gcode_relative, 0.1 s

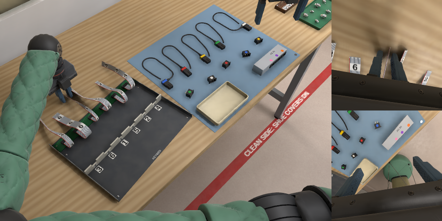R 639 54 236, 0 0 -100, 0 -100 0, 110. L 622 731 14, 0 0 -100, 66 -75 0, 19. Camera -45 495 815, 57 -9 -82, -15 -99 0

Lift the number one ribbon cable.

T2 G91 G1 X0.0 Y0.0 Z0.0 A0.0 B0.0 C0.0 S0.4
